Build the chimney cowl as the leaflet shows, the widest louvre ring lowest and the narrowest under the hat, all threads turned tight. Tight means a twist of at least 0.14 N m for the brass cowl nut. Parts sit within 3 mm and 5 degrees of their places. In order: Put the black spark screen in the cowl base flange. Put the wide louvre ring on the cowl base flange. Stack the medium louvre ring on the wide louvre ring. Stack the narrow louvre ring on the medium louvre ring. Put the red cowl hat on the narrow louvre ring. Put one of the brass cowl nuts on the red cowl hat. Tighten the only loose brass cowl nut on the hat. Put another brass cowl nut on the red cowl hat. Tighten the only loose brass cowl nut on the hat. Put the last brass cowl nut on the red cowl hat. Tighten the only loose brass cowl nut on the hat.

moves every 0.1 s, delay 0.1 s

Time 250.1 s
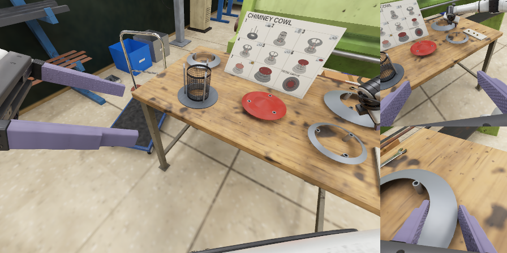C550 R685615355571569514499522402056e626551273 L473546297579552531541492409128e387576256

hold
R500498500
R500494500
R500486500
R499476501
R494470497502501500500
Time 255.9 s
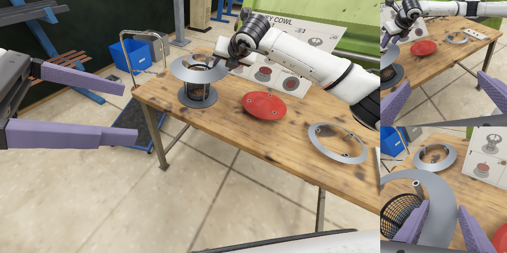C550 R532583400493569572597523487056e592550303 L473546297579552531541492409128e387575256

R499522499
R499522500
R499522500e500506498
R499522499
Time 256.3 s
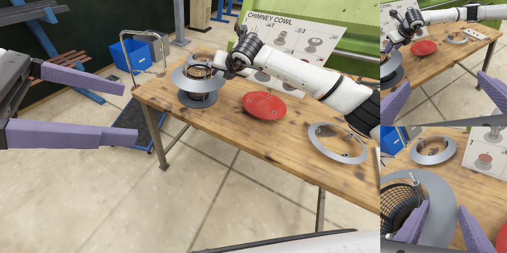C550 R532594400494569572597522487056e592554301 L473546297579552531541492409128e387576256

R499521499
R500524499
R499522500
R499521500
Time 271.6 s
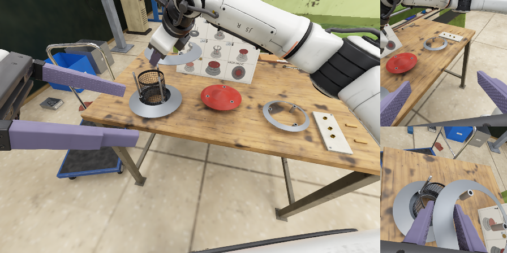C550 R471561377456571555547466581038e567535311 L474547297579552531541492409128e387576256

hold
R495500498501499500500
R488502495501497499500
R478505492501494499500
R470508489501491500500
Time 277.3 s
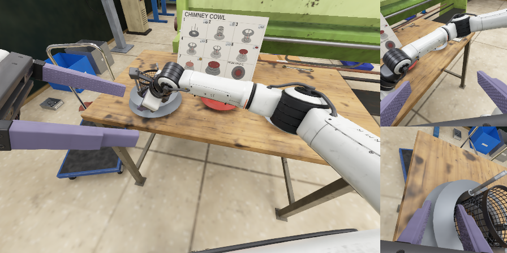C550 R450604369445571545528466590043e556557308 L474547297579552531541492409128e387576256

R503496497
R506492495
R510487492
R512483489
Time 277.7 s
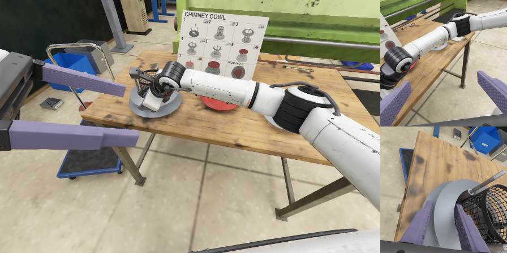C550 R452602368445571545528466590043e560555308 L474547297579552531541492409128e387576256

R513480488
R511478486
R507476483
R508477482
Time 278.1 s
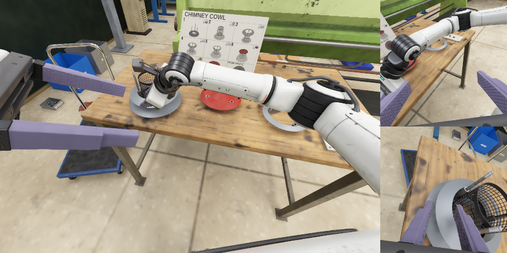C550 R458593362445571545529466589043e566552309 L474547297579552531541492409128e387576256

R516482484
R528490487500501499500
R541499490500502499500
R549504493500502499500
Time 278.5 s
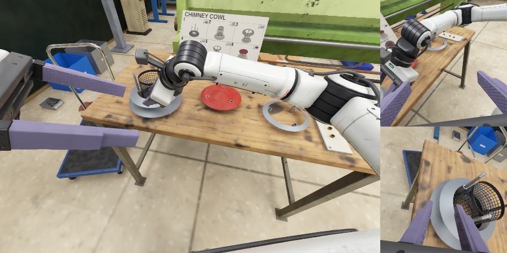C550 R467586355446571546529465589043e579550307 L474547297579552531541492409128e387576256

R552506495500502499500
R552506496499503499500
R553505497499504499500e543496479
R553505497500505498500e543495476
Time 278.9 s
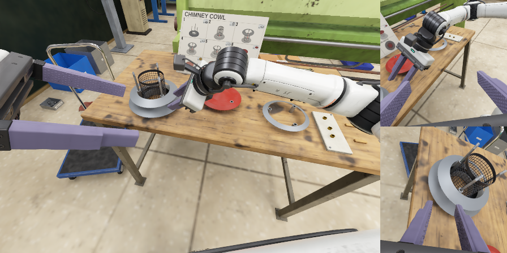C550 R490588353449571548533465588043e599550299 L474547297579552531541492409128e387576256

R553504497500506498500e539495474
R553502496500506499500e537494471
R553501495500507499500
R554502494500508499500
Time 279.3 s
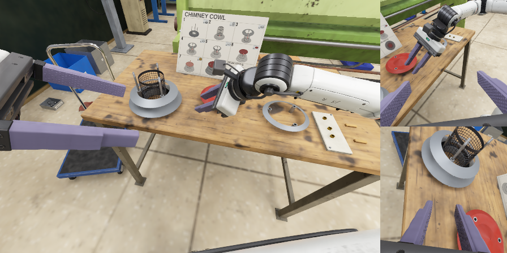C550 R514589351455572553540463584043e616548286 L474547297579552531541492409128e387576256

R553502494500509499500
R553501493500510499500
R553501492500510500500
R553500491501510500500
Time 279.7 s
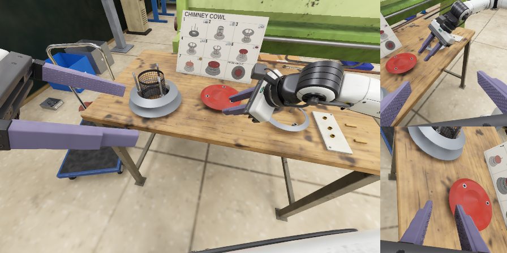C550 R538590348464572559551463577043e629544268 L474546297579552531541492409128e387576256

R553500491501510500500
R553501490501510500500
R553501489501510500500
R552500490501510500500
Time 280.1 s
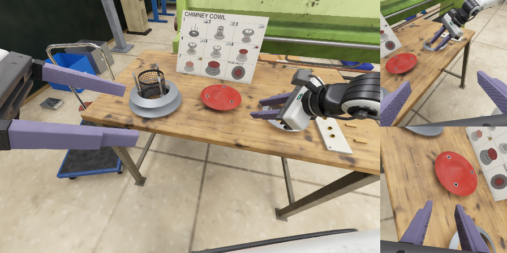C550 R562590344473571565563462568043e637536247 L474547297579552531541492409128e387576256

R549500490501510500500
R540501491501508500500
R528500494501505500500e499494479
R516500497500503500500
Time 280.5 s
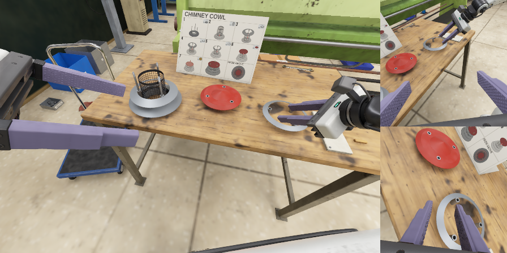C550 R581590340481569570571461558043e638530233 L474547297579552531541492409128e387576256

hold
hold
R500500500
hold
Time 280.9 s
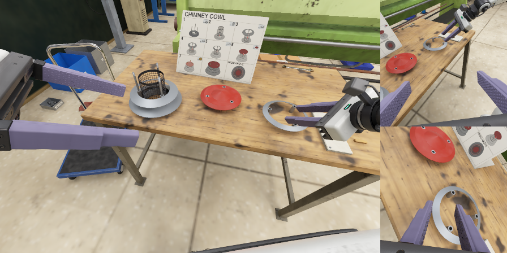C550 R584590339482569570572461557043e638530231 L474547297579552531541492409128e387576256

R500503501500500499497
R499507504
R498514507
R497522511
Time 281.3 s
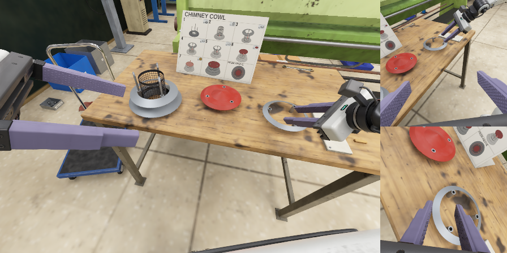C550 R583594341483570570572460557043e638531234 L474547297579552531541492409128e387576256

R497526514
R496527515
R497525513
R497521511
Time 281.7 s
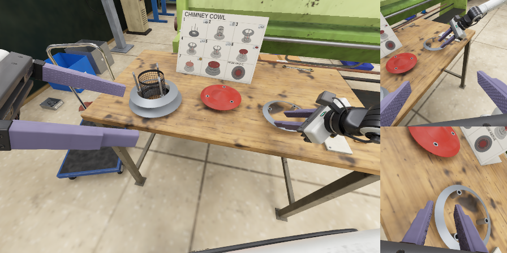C550 R582605347483569570572460557040e637535244 L474547297579552531541492409128e387576256

R498517509
R498514509
R498510507
R499507504
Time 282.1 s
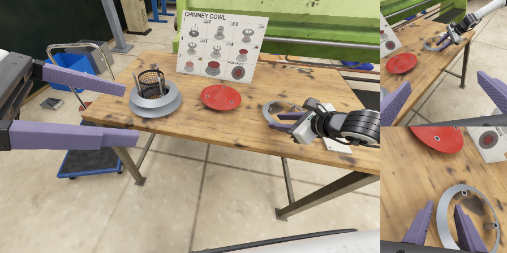C550 R581612351483569570572460557040e636538249 L474547297579552531541492409128e387576256

R500504502
hold
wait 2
R500500500500500500474
hold
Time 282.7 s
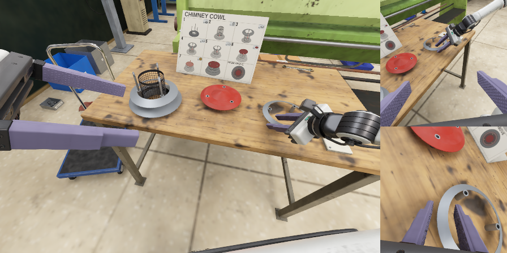C550 R581613352483569570572460557040e636539250 L474547297579552531541492409128e387576256

hold
hold
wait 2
R500498500
R500493500
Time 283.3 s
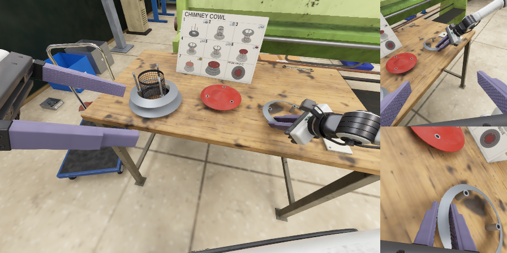C550 R581613352483570570572460557021e636539250 L474547297579552531541492409128e387576256

R499486500
R498478500500500500500
R493473502500499500500
R484472504501497500500
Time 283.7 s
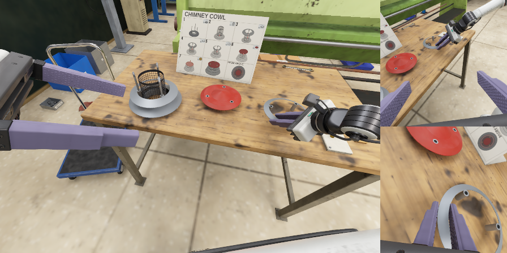C550 R580606352483570569572462557021e637537248 L474547297579552531541492409128e387576256

R472473507501495500500
R461475509501494500500
R455476510501493500500
R453476510501492500500
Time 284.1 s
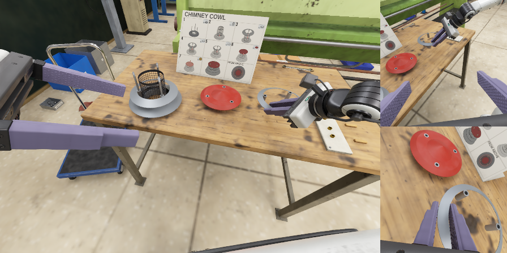C550 R566595355477570568568462563021e634540258 L474547297579552531541492409128e387576256

R453476510501492500500e485504536
R452477510501492500500e481503538
R452477509501493500500e480501537
R452478508501493500500
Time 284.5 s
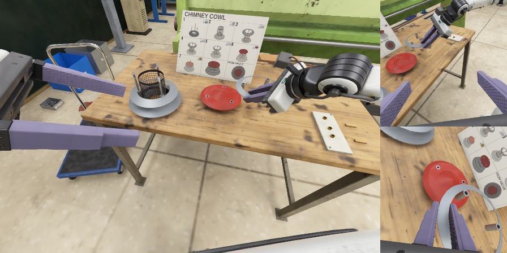C550 R545584359469570564560462570021e626542274 L474547297579552531541492409128e387576256

R452478509501493500500
R452478509501492500500
R452479508502493500500
R451481507502493500500
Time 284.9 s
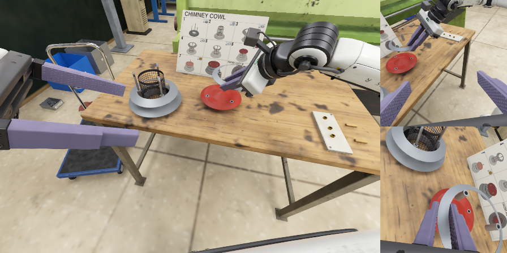C550 R523574363462570561551461577021e613541290 L474546297579552531541492409128e387575256

R450482507501493500500
R450483507501493500500e462489527
R450484507501494500500
R449486507501494500500
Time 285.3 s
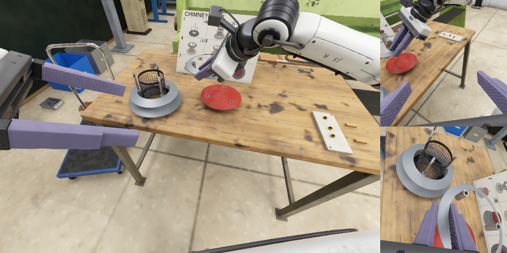C550 R501567366456570557543461581021e597537302 L474546297579552531541492409128e387576256

R449489507501494500500
R449492507501494500500
R448497506502494500500
R448500507502495501500
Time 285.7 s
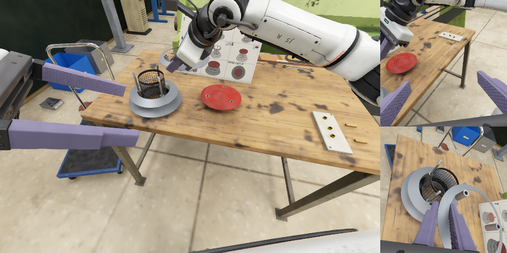C550 R478563369451570552535461585021e577535309 L474546297579552531541492409128e387576256

R450504507501496501500
R454509507501496500500
R463510505502497500500
R475508504501498500500
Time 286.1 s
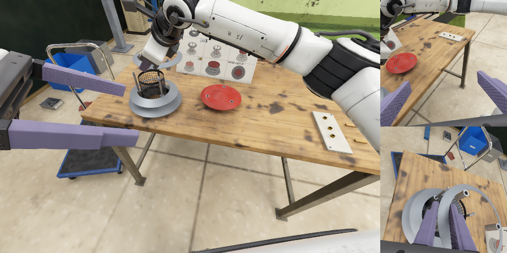C550 R456566371448570549529461587021e558536311 L474546297579552531541492409128e387576256

R487504503
R496502501
R500500500
hold
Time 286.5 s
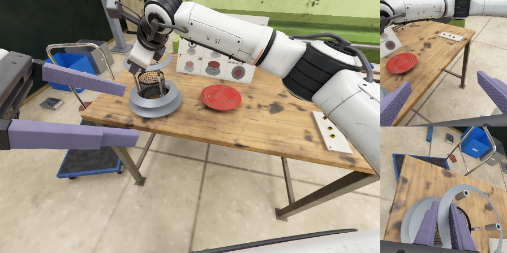C550 R451568372447570548528461588021e555536311 L474546297579552531541492409128e387576256

hold
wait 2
R500499501
hold
hold
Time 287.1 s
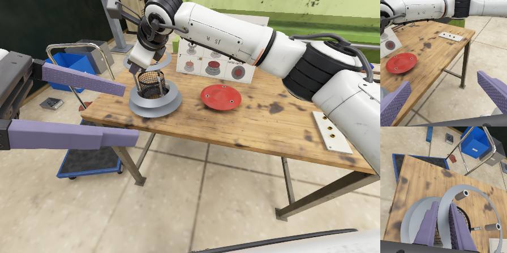C550 R451568372447570548528461588021e555536311 L474546297579552531541492409128e387576256

hold
R500500499
R500502499
R500505499501500500500
R499507499
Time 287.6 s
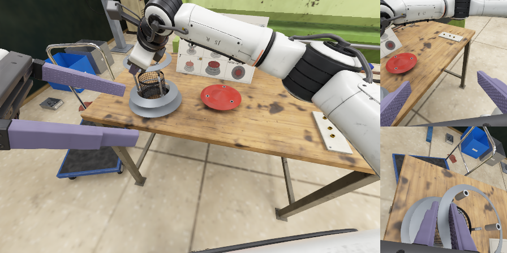C550 R451569372447569549528460587021e555537311 L474546297579552531541492409128e387576256

R499507498
R500506498
R500506500
R500505500
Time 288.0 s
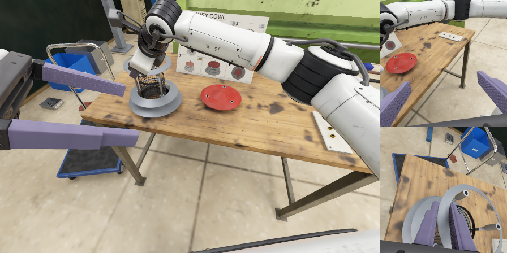C550 R451572371447569549528461587021e555539311 L474546297579552531541492409128e387576256

R500505500
R500506500
R500509500
R500513500
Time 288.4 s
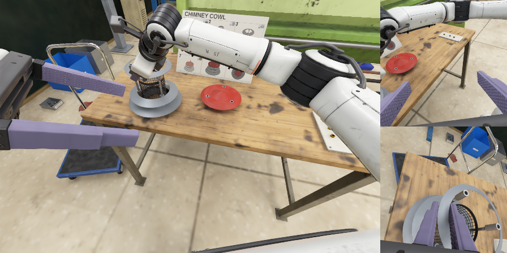C550 R451575371447569549528460587021e555540311 L474546297579552531541492409128e387576256

R501518500
R501520500
R500522500
R500521500
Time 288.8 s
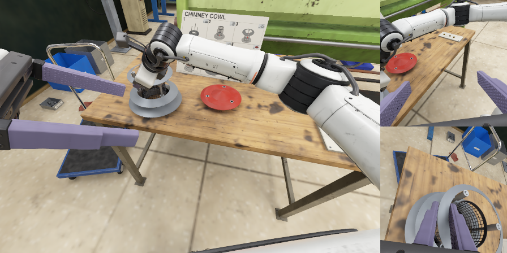C550 R451584371447569549528460587021e556545310 L474546297579552531541492409128e387576256

R500520500
R500517500
R500514500
R500510499
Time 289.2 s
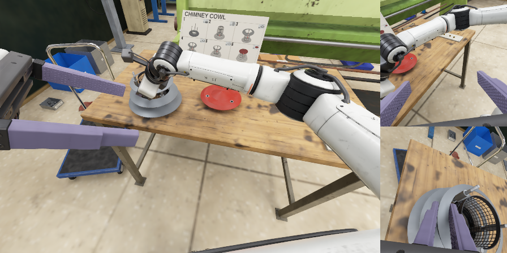C550 R451592371447569549528460587021e556549310 L474546297579552531541492409128e387576256

R500506500
hold
R500500500
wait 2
R500500500500500500510
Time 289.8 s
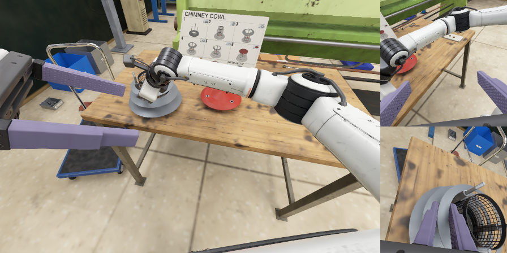C550 R451594371447569549528460587021e556550309 L474546297579552531541492409128e387576256

R500500500500500500505
hold
hold
hold
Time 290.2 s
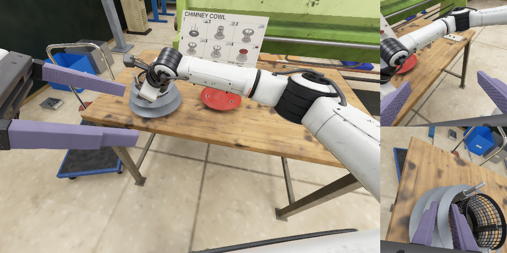C550 R451594371447569548528461587030e556550309 L474546297579552531541492409128e387576256

R502499499
R503496497
R506492494
R509489491
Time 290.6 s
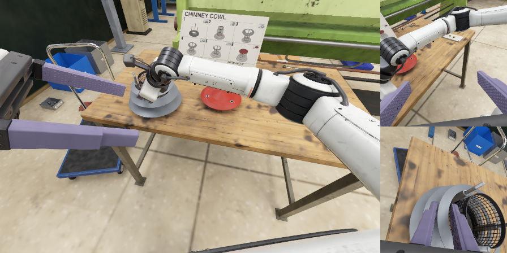C550 R452593370447569549528460587026e558549310 L474546297579552531541492409128e387576256

R511486489
R511484489
R509481487
R506480485
